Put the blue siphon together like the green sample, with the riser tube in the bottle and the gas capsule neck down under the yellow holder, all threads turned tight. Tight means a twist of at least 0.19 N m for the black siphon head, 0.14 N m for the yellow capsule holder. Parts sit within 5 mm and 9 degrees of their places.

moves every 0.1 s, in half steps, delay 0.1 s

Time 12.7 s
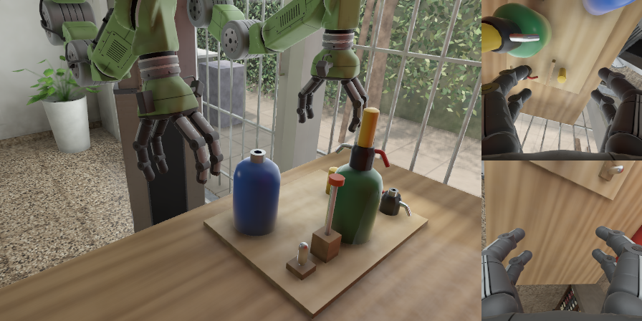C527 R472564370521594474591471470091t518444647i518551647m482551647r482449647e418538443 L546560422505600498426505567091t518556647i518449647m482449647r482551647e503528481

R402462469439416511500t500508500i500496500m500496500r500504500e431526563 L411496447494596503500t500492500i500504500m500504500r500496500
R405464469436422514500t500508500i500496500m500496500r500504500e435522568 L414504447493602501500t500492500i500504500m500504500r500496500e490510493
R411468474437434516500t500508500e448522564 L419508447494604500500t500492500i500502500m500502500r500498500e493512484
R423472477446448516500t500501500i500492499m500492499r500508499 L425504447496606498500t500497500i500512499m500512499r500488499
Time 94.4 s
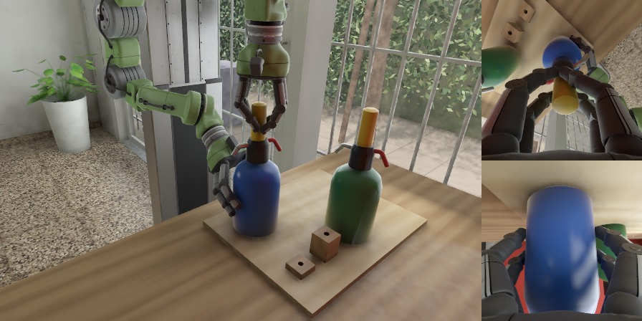C527 R510601406553559439576500566089t518446648i518551647m482553647r482444647e418559495 L512557404500600501403500525000t520503645i518489647m482493646r482514649e516507480

hold
Li500501500m500498501r500495498
L500496504t499510502i500496500m500493501r500500498
L500496504499500498500t499516502i500491500m500488501r500505498
L499496503499492498500t499518502i500490500m500487501r500506498
Ri501479499m501478499 L499496503498472501500t499516502m500491500r500505498
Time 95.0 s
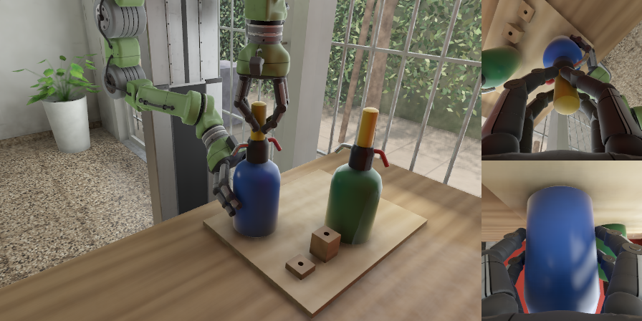C527 R510601406553559439575500566089t518446648i518551647m482553647r482444647e418559494 L512557404501600501403500524012t519512646i518485647m482486647r482517647e516507480

L501498502498450501500i500496500
L502500504500428500500t500502500r500502500
L501502502500412500500t500499500
L499502503500408500500
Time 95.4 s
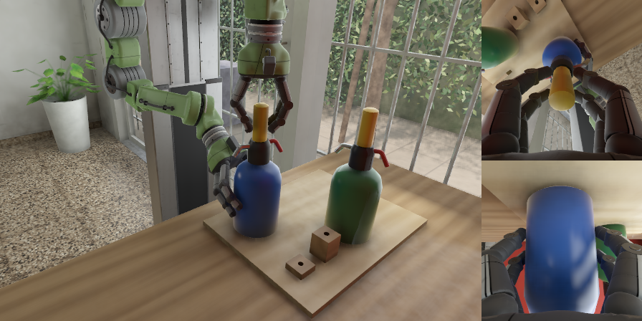C527 R510601406553559440575500566089t518446648i518551647m482553647r482444647e419559494 L512557404500600500402500480028t519523647i518479647m482479647r482521646e516510480

L499500503500414500500t500497500i500503500m500503500r500498500
L501500502500436500500t500494500i500506500m500505500r500495500
L502500504500458500500m500505500
L500498504500480500500t500494500i500506500m500505500r500495500
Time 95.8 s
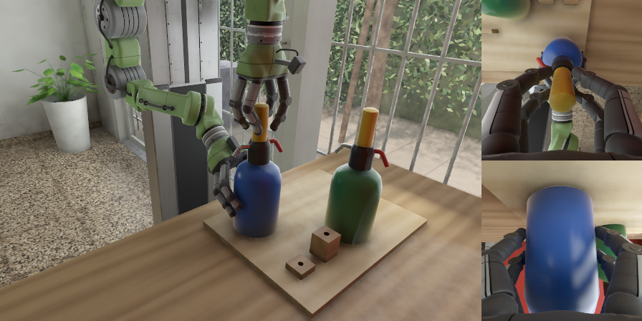C527 R510601406553559440575500566089t518446648i518551647m482553647r482444647e419559494 L512557404500600500428500431020t519518647i518482647m482482647r482519646e516513479

Lt500494500i500506500m500505500r500495500
L501498502t500499500i500506500m500505500r500495500
Li500504500m500505500r500495500
Lt500497499i500502499m500502500r500499500
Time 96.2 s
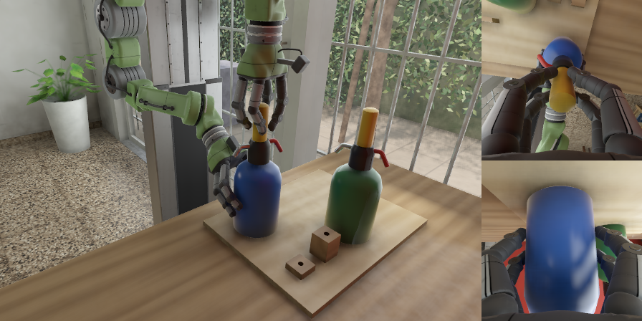C527 R510601406553559440575500566089t518446648i518551647m482553647r482444647e419559495 L512557404500600501431500427011t519515647i518488647m482487647r482513647e516513479

Lt500489496i500511495m500510496r500491496
Lt500487495i500514493m500512494r500488494
hold
Lt499491496i500513494m500510495r500488495
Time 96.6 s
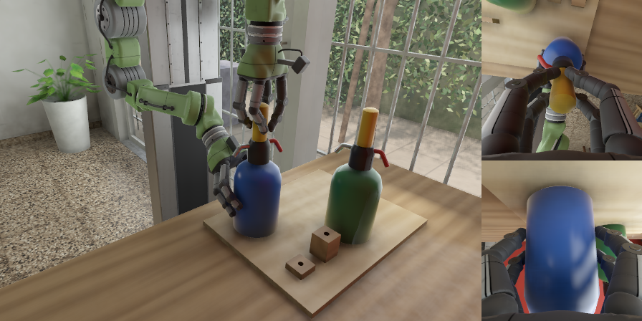C527 R510601406553559440575500566089t518446648i518551647m482553647r482444647e419559495 L512557404500600501431501427002t519510646i518491646m482493645r482510645e516513479

L499496503500506500500
L499496503500518500500
L501496502498534501500
L502496504498546501500t499491497i500514494m500510496r500488495
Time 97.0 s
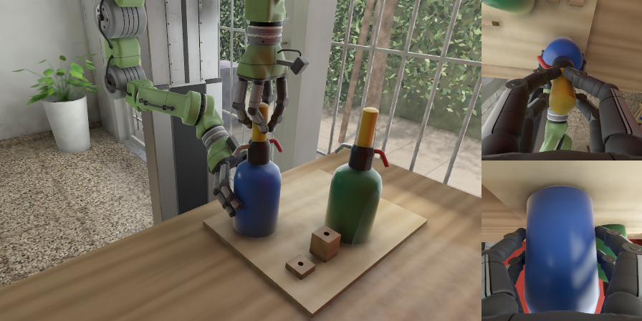C527 R510601406553559439575500566089t518446648i518551647m482553647r482444647e419559495 L512557404500600501425501434001t519508645i518491646m482494644r482510645e516513479

L500496504500546500500t499491496i500515493m500510495r500487494
L499496503500540500500i500516493r500487494
L499496503500532500500t499494498i500513495m500505498r500489496
L501496502500526500500t498498499i500509496m500502499r500493497
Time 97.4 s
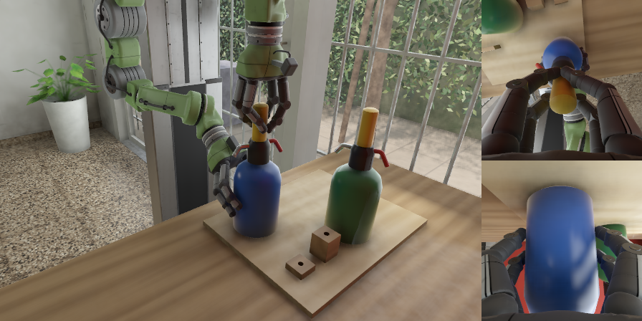C527 R510601406553559439576500566089t518446648i518551647m482553647r482444647e418559494 L512557404500600500408500461000t520504644i518492645m482499643r482508645e516511480

L499496503500520500500t498500500i500508497m500499500r500495498
L500496504500516500500t498502501i500506498m500496501r500496499
Lt498503501i500505499m500495502r500497499
Li500504499m500494503r500498500
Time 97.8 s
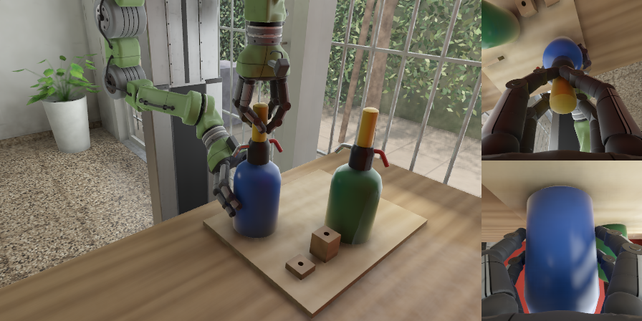C527 R510601406553559439576500565089t518446648i518551647m482553647r482444647e418559494 L512557404500600500404501473000t521504644i518491646m482499643r482511646e516510480

Lt497504501i500504499m500494502
Li500503499m500493502r500498499
L499498503500504500500r500499499
L499498503500508500500t498504502r500499500
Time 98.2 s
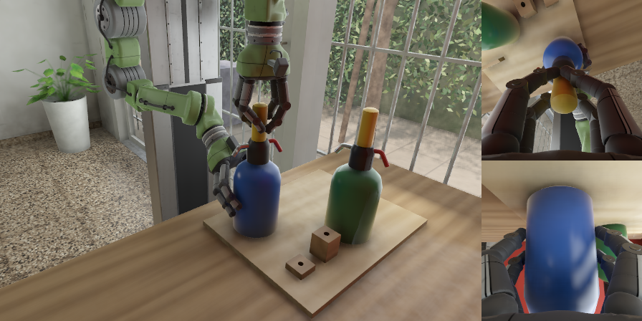C527 R510601406553559439576500565089t518446648i518551647m482553647r482444647e418559494 L512557404500600501403501474000t521505644i518490647m482497644r482512646e516510480

L499498503500512500500t498504502i500502500m500494503
L501498502498514501500
L501498502498514501500
L500498504500510500500
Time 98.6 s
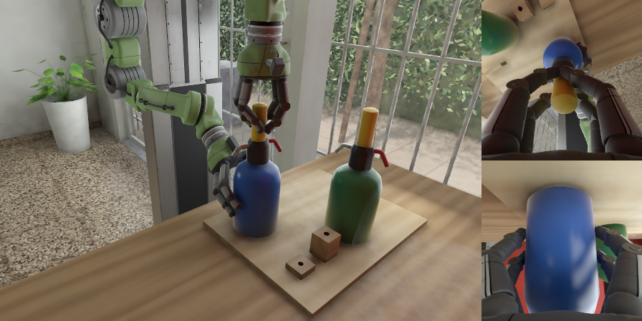C527 R510601406553559439576500565089t518446648i518551647m482553647r482444647e419559494 L512557404500600500401500483000t521505645i518490647m482496645r482513647e516510480

Li500502499
hold
hold
Lt499505501i500500499m500493502r500500499
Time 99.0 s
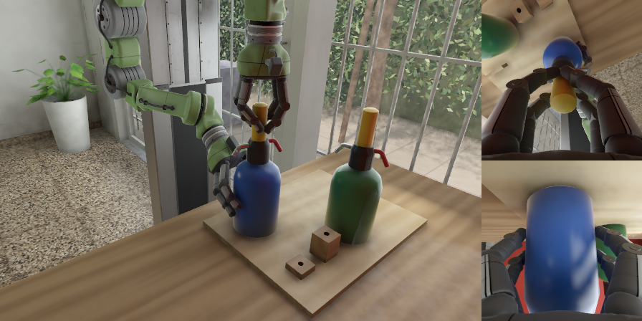C527 R510601406553559439576500566089t518446648i518551647m482553647r482444647e418559494 L512557404500600500401500484000t520505645i518490647m482495645r482513647e516510480

L500498504t499512502i500494500m500487502r500506500
Lt499519502i500486500m500480502r500512500
L501498502t499519501i500484500m500481501r500513500
L501498502t499513500r500510500
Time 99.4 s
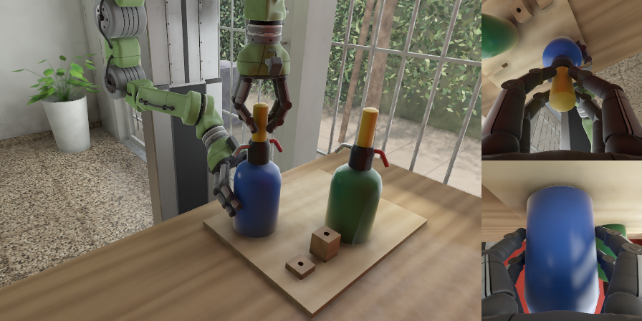C527 R510601406553559439575500566089t518446648i518551647m482553647r482444647e419559494 L512557405500600500401500485027t520522647i518479647m482479647r482522647e516510480

L500498504t499505500
L500498509
L498498514
L498500519
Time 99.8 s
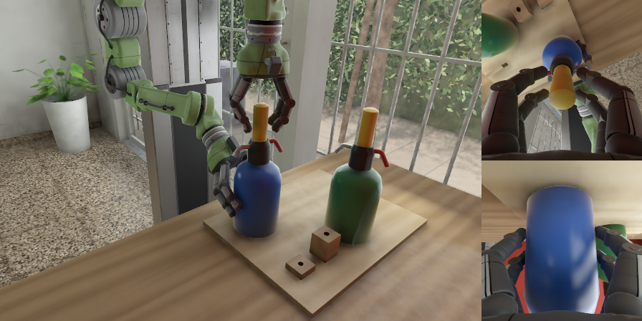C527 R510601406553559440575500566089t518446648i518551647m482553647r482444647e419559495 L511557406500600500401500485039t519527647i518473647m482473646r482527647e516510481

L498500519t500497500i500504500m500503500r500497500
L499500516t500491500i500509500m500508500r500491500
L501500511t500487500i500513500m500512500r500487500
L501500506t500491500i500509500m500509500r500491500
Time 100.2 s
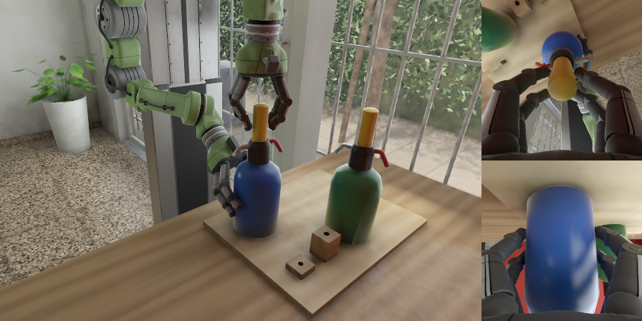C527 R510601406553559440575500566089t518446648i518551647m482553647r482444647e419559494 L511557409500600500401500485027t519521647i518479647m482479647r482520647e516511484

Lt500493497i500510496m500508497r500491496
Lt500484492i500524488m500518491r500481490
Lt500476487i500535480m500528484r500472483
Lt500478489i500531484m500520489r500480489
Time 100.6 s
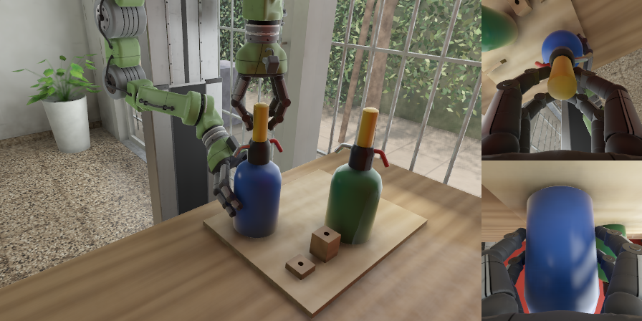C527 R510601406553559440575500566089t518446648i518551647m482553647r482444647e419559494 L511557409500600500401500485024t519520646i518481646m482494641r482505641e516511484

Lt500485494i500521491m500505498r500496498
Lt500488496i500516494m500501500r500500501
Lt500490496i500515494m500499500r500501501
hold
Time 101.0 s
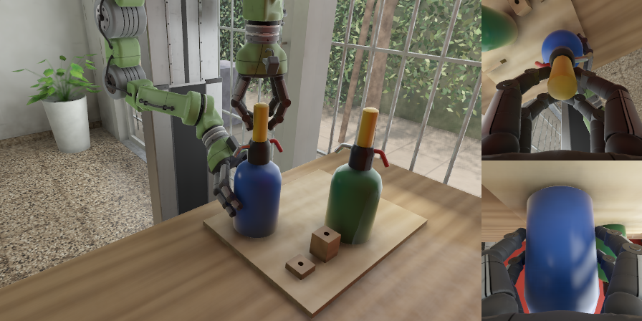C527 R510601406553559440575500566089t518446648i518551647m482553647r482444647e419559494 L511557409500600500401500485024t519520646i518480646m482493642r482506642e516511484

Lt500489496
hold
hold
L502498504500512500500
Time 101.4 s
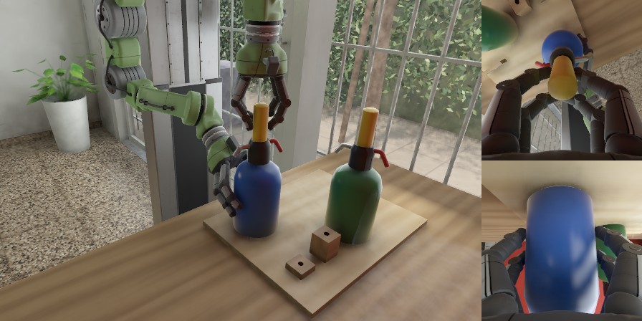C527 R510601406553559440575500566089t518446648i518551647m482553647r482444647e419559494 L511557409500600500401500485025t519521646i518480646m482492641r482506642e516511484

L503498503500524500500
L505498502500526500500
L503498503500524500500t499486495i500519493m500505499r500496498
L502498504498516501500t499483493i500522490m500508496r500492496
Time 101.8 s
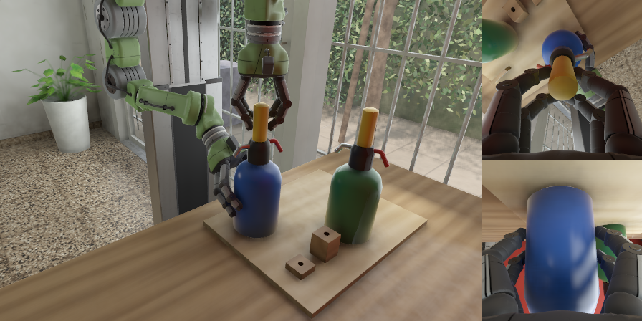C527 R510601406553559440575500566089t518446648i518551647m482553647r482444647e419559494 L512557409500600501400500502024t519521646i518480646m482492641r482506642e516510484

Lt499481492i500526488m500511494r500489494
L501496502500502500500t499479491i500529486m500514493r500487493
Lt499477489i500532484m500516491r500484491
Lt499475488i500534482m500517490r500483490
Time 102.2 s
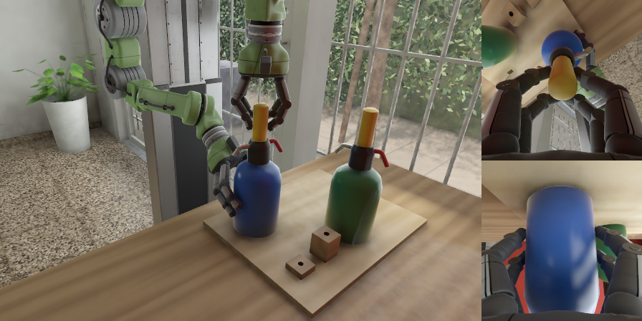C527 R510601406553559439575500566089t518446648i518551647m482553647r482444647e419559494 L512557409500600501400500505023t519520646i518481646m482494641r482505641e516510484

Lt500481492i500526488m500513493r500487493
Lt500494498i500509497m500504498r500496498
Lt500501500i500499500m500499500r500501500
Lt500502500i500499500m500499500r500501500
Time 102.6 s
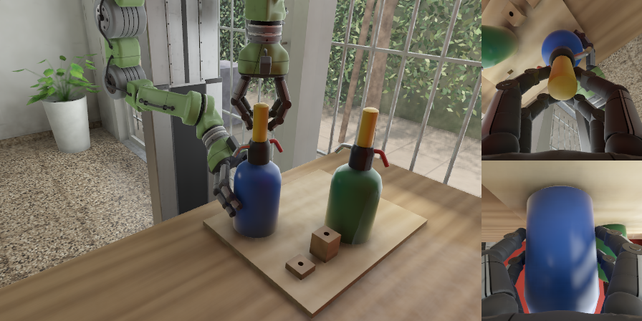C527 R510601406553559439575500566089t518446648i518551647m482553647r482444647e419559494 L512557409500600500400500505025t519521646i518480646m482493641r482506641e516510484

Lt500502500i500498500m500498500r500502500
Lt500502500i500498500m500498500r500502500
Rt500506501i500485500m500484500r500522500 L499496503t500505500i500495500m500492502r500508502
R499498503t500502500i500495500m500494500r500507500 L499492503t499511500i500489500m500481504r500520504
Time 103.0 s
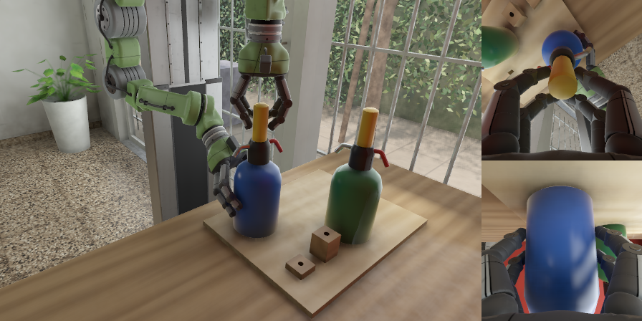C527 R510601406553559439575500566090t518445648i518551647m482553647r482444647e419559494 L512557409500600500400500505032t519524646i518477646m482490641r482509641e516509484

R498498505t500499500i500501500m500501500r500499500 L500484504i500489500m500479504r500522504
R492496510t500499500i500501500m500501500r500499500 L500470504m500482503r500518503
R485492520t500498500i500502500m500502500r500499500 L500456504m500489502r500511502
R475484531t500497500i500502500m500502500r500498500 L499442507496500500500e502480504
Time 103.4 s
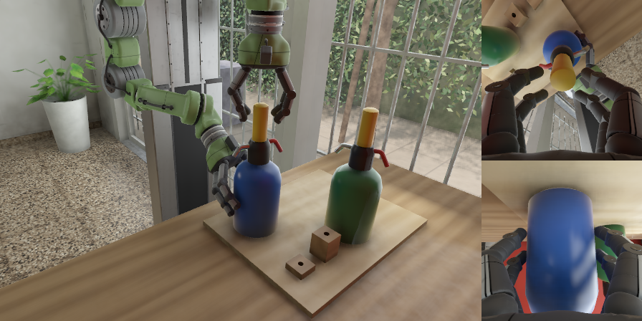C527 R508601408553559439575500566093t518444648i518553647m482556647r482442647e416558496 L512551409500600500400500506052t518534646i518467646m482469646r482531646e516506484

R463478544500500500500t500494499i500507500m500505500r500494500 L500436513489500501500t500502500i500497500m500495501r500505501e501492517
R453470557507500506500t500490499i500513500m500511500r500489500 L502444528478500501500t500508500i500492500m500491500r500509500e504514542
R450464563511500510500t500491499i500513499m500511500 L503454540470500503500t500509500i500491500m500490500r500510500
R459466554511500510500i500509499r500496500 L505470553469500503500
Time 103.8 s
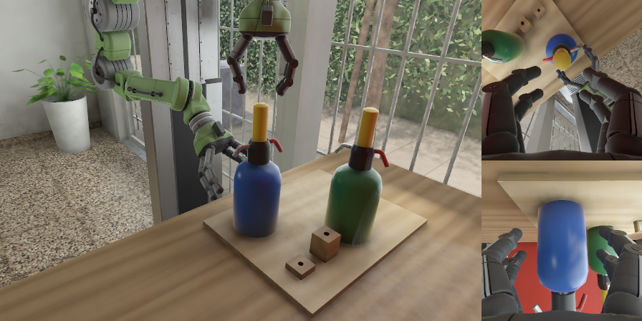C527 R498595419551564443575500566113t518434647i518564647m482565647r482432647e406552503 L512538413499599485400500506064t518540646i518461646m482461646r482539647e517509493

R468470541511500510500 L505482559470500501500m500496500
R473476532512500512500r500501500e491490504 L506490561470500501500e504576575
R480480524511500510500e490490502 L505494564470500503500e505578577
R486484517508500507500 L506498566472500502500
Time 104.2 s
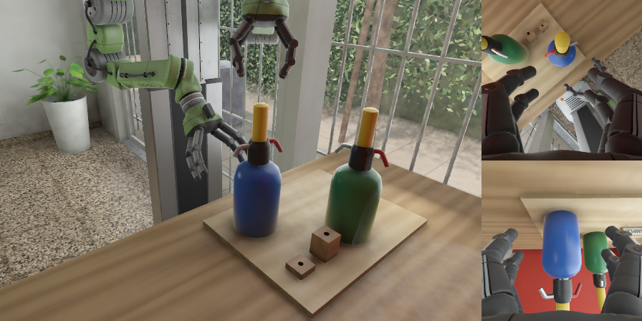C527 R492589427546573449575500566119t518432646i518567647m482568647r482432647e402549505 L513535426497592461400500506070t518543646i518457646m482457646r482543647e518526510

R492492510 L505498553478500501500
L502500537487500501500
R500498500 L499502518496500500500
hold
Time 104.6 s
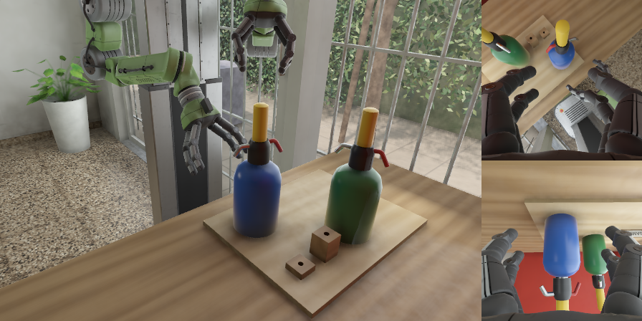C527 R491588429544574450575500566119t518432646i518567647m482568647r482432647e401548505 L513534434497587450400500506070t518543646i518457646m482457646r482543647e518533521

hold
hold
hold
hold
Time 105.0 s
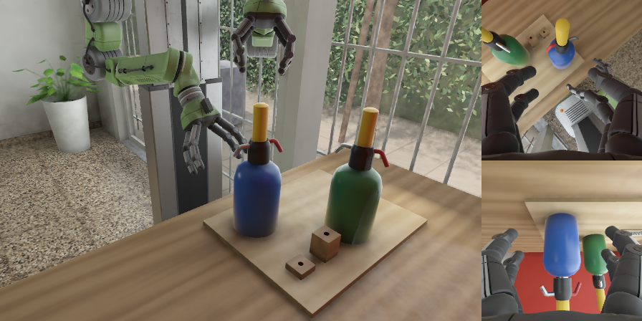C527 R491588428544574450575500566119t518432646i518567647m482568647r482432647e401548505 L513535434497587451400500506070t518543646i518457646m482457646r482543647e518533521

R501500502 L501500502
R503502501 L501502502
R502502499
hold
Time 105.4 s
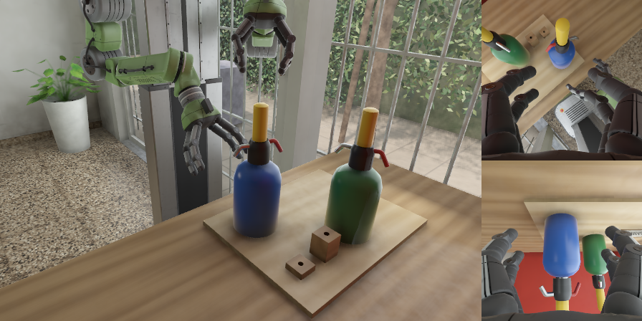C527 R491589428544574450575500566119t518432646i518567647m482568647r482432647e401549504 L513535434497587451400500506070t518543646i518457646m482457646r482543647e518533521

L500500500
hold
hold
hold
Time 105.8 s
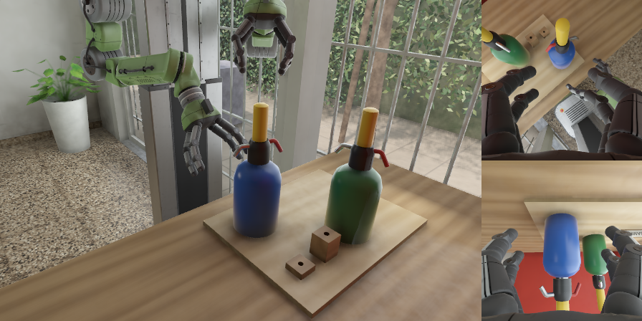C527 R491589428544574450575500566119t518432646i518567647m482568647r482432647e401549505 L513535434497587451400500506070t518543646i518457646m482457646r482543647e518533521

hold
hold
hold
hold
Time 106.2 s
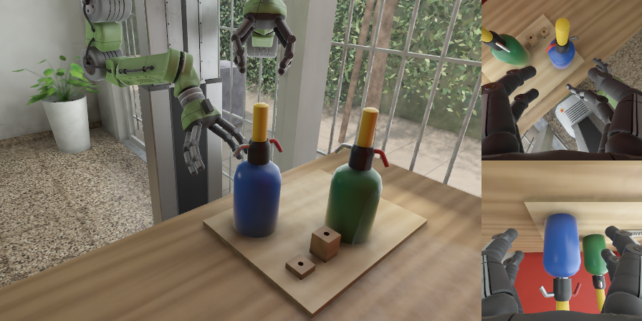C527 R491589428544574450575500566119t518432646i518567647m482568647r482432647e401549505 L513535434497587451400500506070t518543646i518457646m482457646r482543647e518533521

done
